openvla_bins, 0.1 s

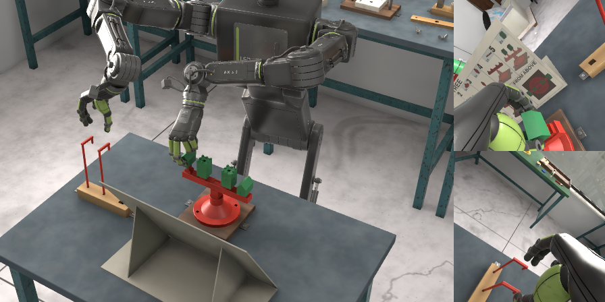R -347 -72 1835, -1 81 58, -85 -31 43, 50, tips 15 14 124, 24 79 125, 7 79 125, -10 41 66, -21 39 59. L -108 15 1859, 18 84 51, 51 -52 68, 37, tips 15 -18 124, 24 -70 125, 6 -70 125, -10 -43 55, -22 -42 51. Base. Camera 1327, -1 -79 -61

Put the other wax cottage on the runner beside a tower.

128 128 128 128 128 128 134 128 128 128 128 128 128 128 128 128 128 128 128 128 128 128 128 130 131 128 128 128 59 128 128 128 128 128 128 128 128 128 128 128 128 128 128 128 128 128 128
